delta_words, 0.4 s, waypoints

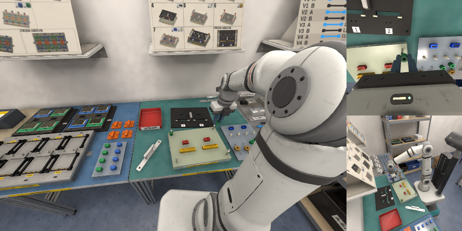R 237 445 433, 0 100 0, 99 0 16, 18. Base. Camera 549, 0 68 73, 100 0 0

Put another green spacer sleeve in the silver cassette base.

R left 7 away 3 tipaway 0 close 18
